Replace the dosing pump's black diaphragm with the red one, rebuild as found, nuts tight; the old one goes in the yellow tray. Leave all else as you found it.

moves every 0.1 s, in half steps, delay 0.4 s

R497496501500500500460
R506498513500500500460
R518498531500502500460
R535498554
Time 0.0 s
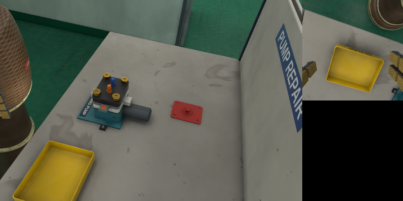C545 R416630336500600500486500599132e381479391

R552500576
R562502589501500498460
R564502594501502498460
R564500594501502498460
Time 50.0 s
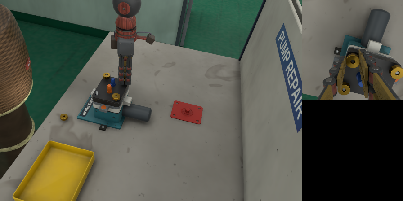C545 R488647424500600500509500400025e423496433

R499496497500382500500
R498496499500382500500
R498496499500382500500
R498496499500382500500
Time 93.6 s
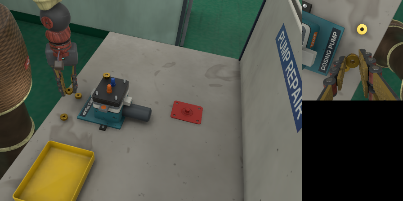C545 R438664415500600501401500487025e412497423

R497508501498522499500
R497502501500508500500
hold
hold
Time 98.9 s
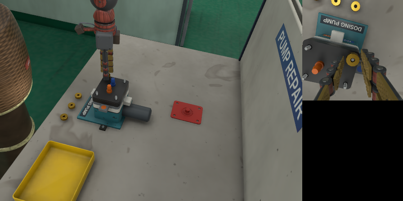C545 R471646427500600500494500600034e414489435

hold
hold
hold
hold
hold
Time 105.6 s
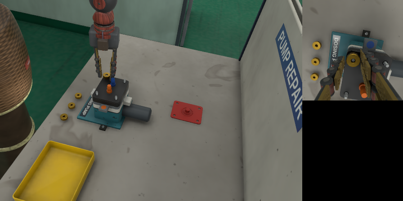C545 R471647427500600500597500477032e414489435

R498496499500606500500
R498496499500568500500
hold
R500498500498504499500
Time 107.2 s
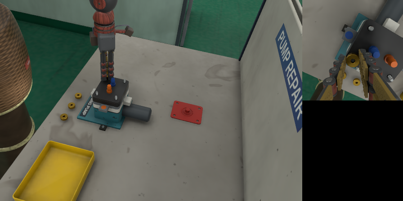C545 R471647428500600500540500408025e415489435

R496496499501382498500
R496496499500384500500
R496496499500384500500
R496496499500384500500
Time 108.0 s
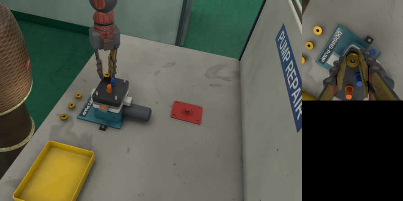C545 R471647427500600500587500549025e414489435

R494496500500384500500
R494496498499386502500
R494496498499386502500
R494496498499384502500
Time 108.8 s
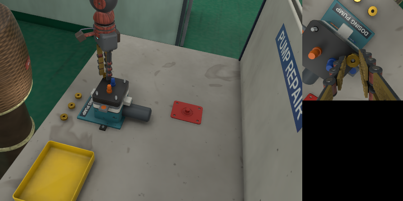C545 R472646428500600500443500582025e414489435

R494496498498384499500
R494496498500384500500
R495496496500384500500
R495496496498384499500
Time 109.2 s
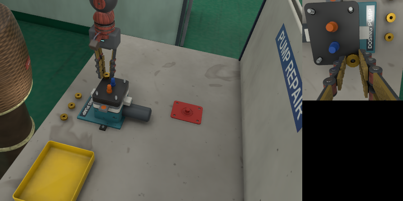C545 R472646428501600501401500513025e414489435

R495496496498392499510
R495496496500430500507
hold
hold
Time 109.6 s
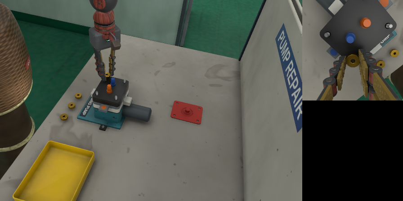C545 R471646428500600501431501428025e414489435

hold
hold
hold
hold
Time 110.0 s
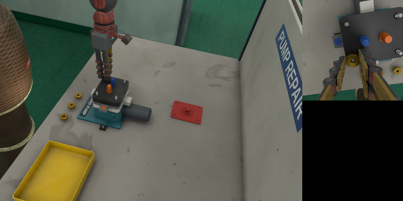C545 R471646428500600500466500406027e414489435

hold
hold
R497498501498546499500
R497498501498592499500
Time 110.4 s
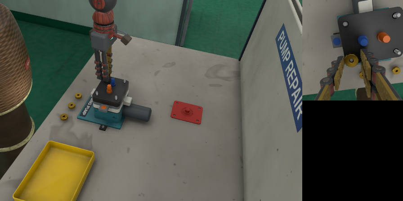C545 R471646427500600500465500406032e414489434

R497498501500612500500
R498496499500614500500
R498496499500616500500
R498496499500616500500
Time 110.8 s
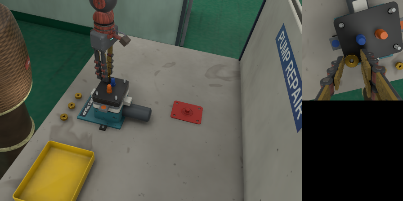C545 R471646427500600500446500416032e414489435

R498498499500616500500
R498498499500614500500
R498498499500614500500
R498496499500616500500
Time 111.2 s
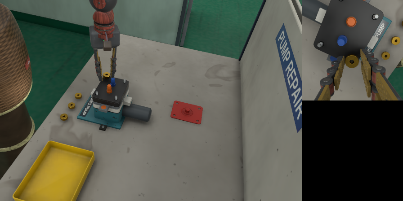C545 R471646427500600500400500493032e414489435

R498496499500616500500
R497496501500614500500
R497498501500614500500
R497498501500616500500
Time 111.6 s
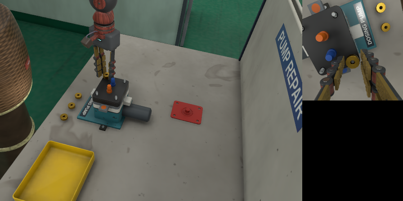C545 R471647427500600500421500561032e414489435

R496498499500616500500
R496496499500614500500
R498496499500614500500
R497498501500616500500
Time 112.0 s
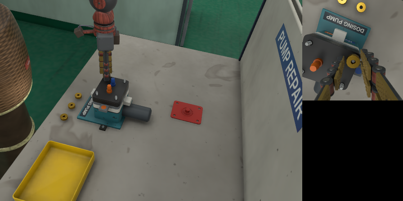C545 R471647427500600500502500600032e414489435

R497498501500616500500
R497498501500614500500
R498496499500614500500
R498496499500616500500
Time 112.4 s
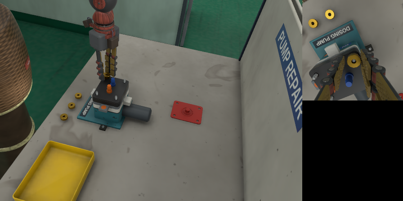C545 R471647427500600500576500565032e414489435

R498496499500616500500
R497498501500614500500
R497498501500614500500
R497498501500614500487
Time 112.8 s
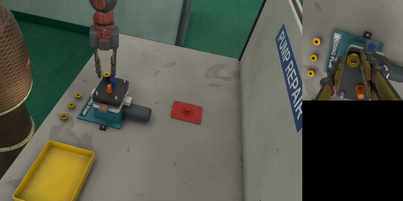C545 R471647427500600500599500488032e414489435

R498496499498616499500
R498496499498608499500
R497496501500568500500
R500496500500526500500
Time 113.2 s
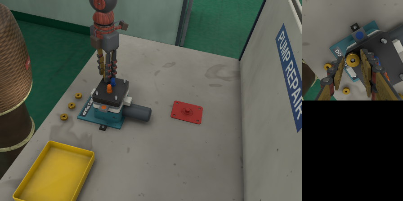C545 R471647427500600500558500419032e414490435

hold
R501496498
R501496498501500498490
hold
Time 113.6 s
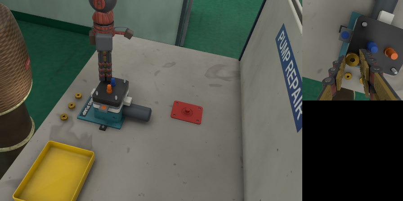C545 R471647428500600500511500401027e414489435

hold
R501496498501454498500
R501496498501406498500
R497496497500384500500
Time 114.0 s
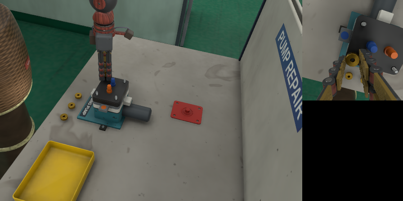C545 R471647428500600500510500401027e414490435

R497496497498384499500
R497496497500384500500
R496496499500382500504
R496496499500382500500
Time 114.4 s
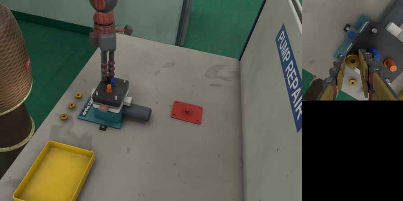C545 R471647428500600500558500419025e414490435

R496496499500384500500
R496496499500384500500
R496496499500384500500
R496496499500384500500
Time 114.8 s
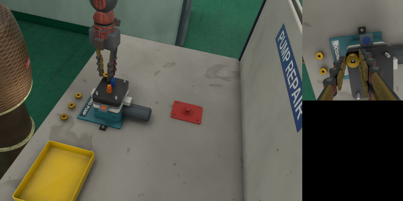C545 R471647428500600500598500479025e414490435

R496496499502384501500
R494496498502384501500
R494496498500384500500
R494496500500384500500
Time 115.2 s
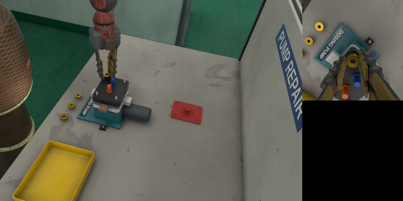C545 R471647427500600499575500566025e414489435

R494496500500384500500
R494496498500384500500
R494496498500384500500
R494496498499384502500
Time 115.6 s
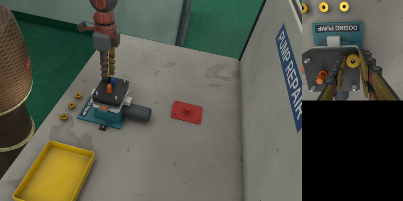C545 R472647427500600500512500599025e414489435

R494496498499384502500
R493496497500384500500
R493496497500384500500
R493496497498384499500
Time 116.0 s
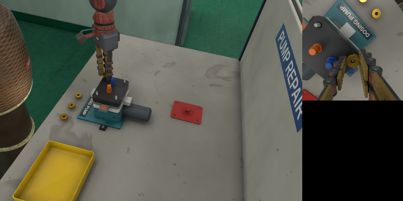C545 R472647428501600500427500568025e414489435

R494496498498384499500
R494496498498384499500
R495496496500384500500
R495496496500384500500
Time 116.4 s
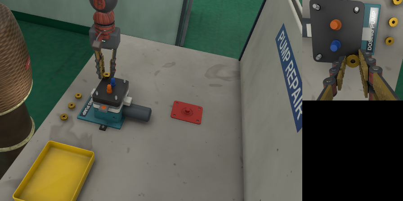C545 R472647428500600501400500502025e414489434

R495496496498392499510
R495496496498430499507
hold
hold
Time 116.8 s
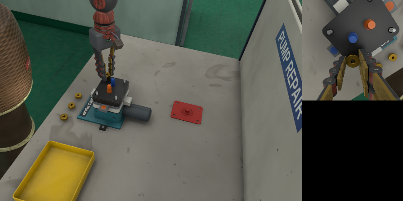C545 R471646428500600501431501428025e414489435

R495496496500500500500
hold
hold
hold
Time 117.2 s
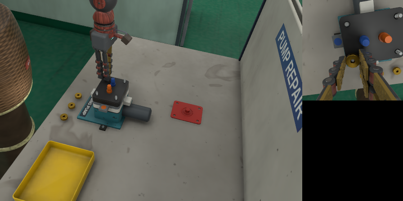C545 R471646427500600500466500406031e414489435

hold
R498498499500544500500
R497498501500590500500
R497496501500610500500
R498496499500610500500
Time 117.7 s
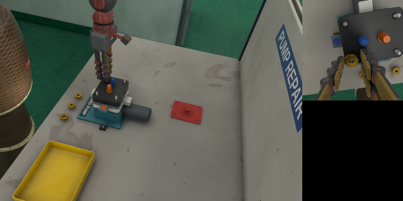C545 R471646427500600500466500406032e414489435

R498496499500610500500
R498498499499612502500
R498498499499612502500
R500498500500610500500
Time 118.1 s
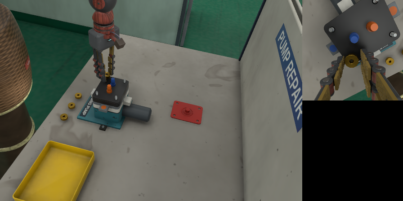C545 R471646427500600500424500434032e414489435

R500496500500610500500
R497496501500612500500
R496498500500612500500
R496498499500610500500
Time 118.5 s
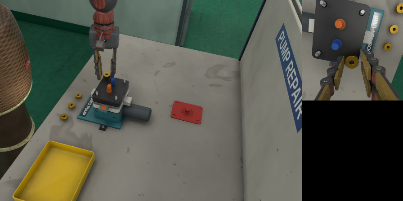C545 R471647427500600500402500519032e414490435

R498498499500610500500
R498496499500610500500
R497496501500610500500
R498496499500612500500
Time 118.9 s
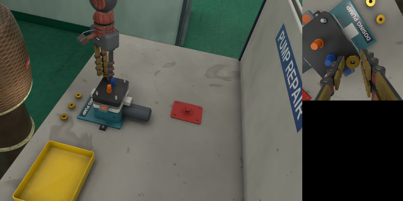C545 R471647427500600500437500578032e414489435

R497498501500612500500
R497498501500610500500
R497498501500610500500
R498498499500612500500
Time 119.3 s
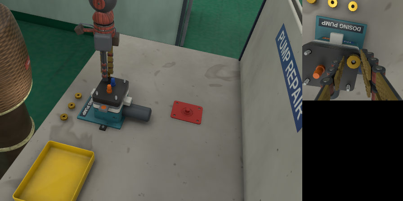C545 R471646427500600500522500598032e414489435

R498496499500612500500
R498496499500610500500
R497496501500610500500
R496498500500610500500
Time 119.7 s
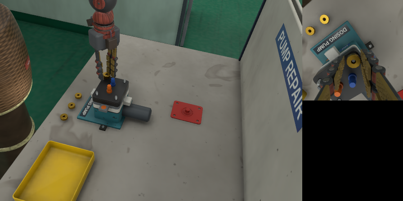C545 R471647427500600500580500560032e414489435

R497498501500612500500
R498498499500612500482
R498496499500610500500
R497496501500602500500
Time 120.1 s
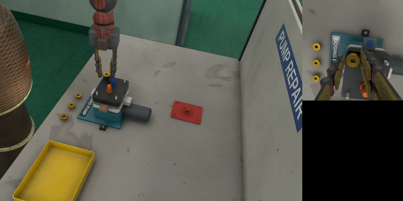C545 R471647427500600500597500475032e414489435

R497496501500566500500
R497498501500526500500
hold
hold
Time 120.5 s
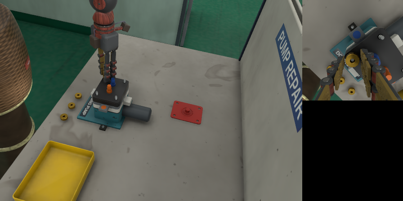C545 R471647427500600500549500413032e414489435

hold
hold
R499498497500456500500
R499496497500412500500
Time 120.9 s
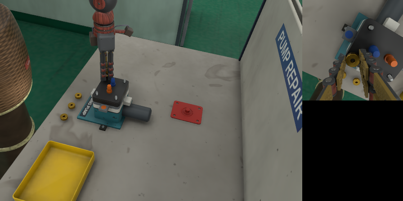C545 R471647428500600500531500405026e414490435

R497496497501390498500
R496496499501388498500
R496496499500388500500
R496496499500388500500
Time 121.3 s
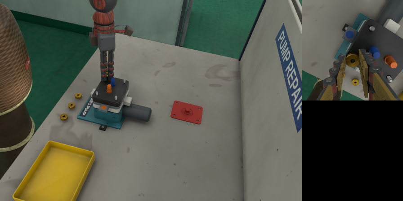C545 R471647428500600500541500409025e414490435

R496496499500390500500
R496496500500390500500
R496496500500388500500
R496496500500388500500
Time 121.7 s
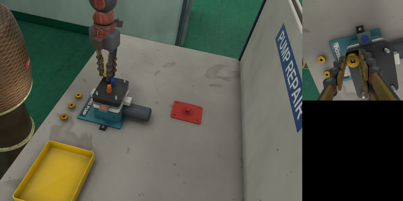C545 R471647427500600500597500475025e414489435

R494496500500390500500
R494496500500390500500
R494496500500388500500
R494496500500388500500
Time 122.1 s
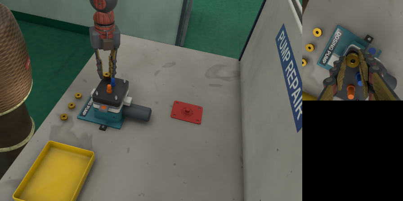C545 R471647427500600500590500544025e414489435

R494496500499390502500
R492496499499390502500
R493496497499388502500
R493496497499388502500
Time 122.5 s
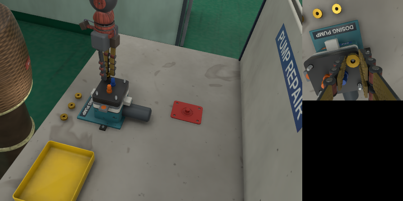C545 R472647427501600500521500598025e414489435

R493494497499390502500
R493494497499390502500
R493494497499388502500
R493494497498388499500
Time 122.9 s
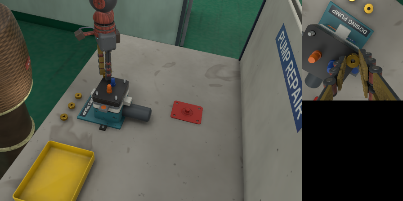C545 R472646428501600500444500583025e414489435

R493494495498390499500
R493494495500390500500
R495494496499388502500
R495492496498388499500
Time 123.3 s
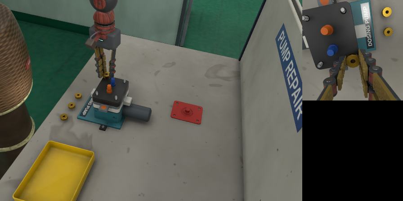C545 R472646428500600501402500518025e414489435

R495492496498390499500
R495490496498398499500
R495492496500434500500
R497496497500474500500
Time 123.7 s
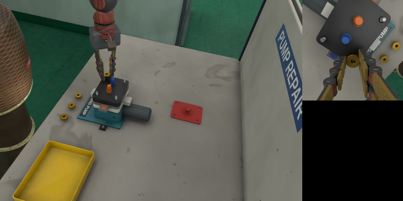C545 R472646428500600501413500450025e414489435

hold
hold
R497480497
R497462497
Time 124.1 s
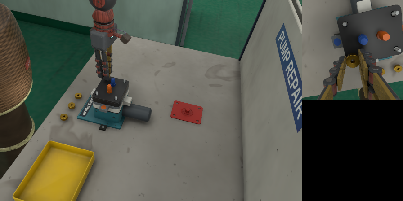C545 R471646428501600500464500407025e413489435

R497450497500508500500
R490456503500516500500
R463472524499518502500
R432488546499518502500
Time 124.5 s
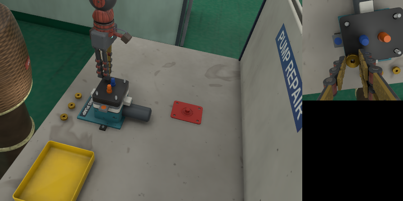C545 R471644428500600500466500406025e411487435

R415508559500518500500
R415526557500518500500
R427548549502518501500
R442566537502518501500
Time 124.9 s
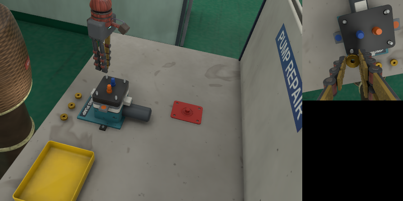C545 R466637430500600500457500410025e404481438

R458584524502518501500
R473596515500518500500
R484600507500518500500
R490598503501518498500
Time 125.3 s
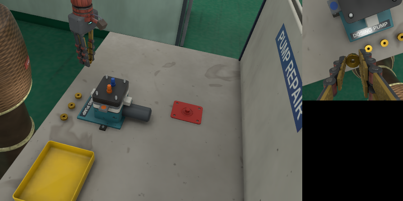C545 R451642440501600499447500415025e401481442

R494582500501518498500
R496562499501518498500
R499540497501518498500
R497524497500516500500
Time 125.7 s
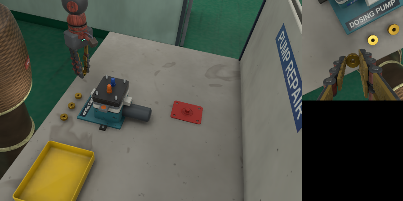C545 R445662445499600499436499423025e413494444

R498510499500510500500
hold
hold
R498500499500500500510
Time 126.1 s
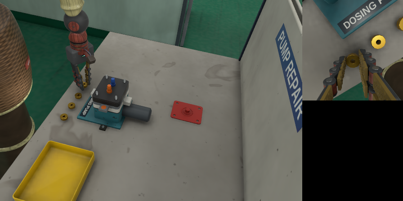C545 R445678445500600500425500433025e423507444

R498500499500500500509
hold
hold
hold
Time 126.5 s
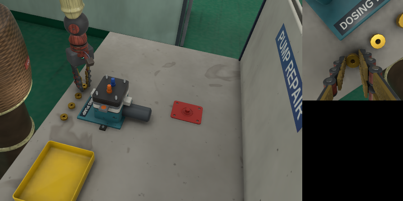C545 R445678444500600500423500436025e423507444

hold
R498492499
R498478499
R500456500501502498540
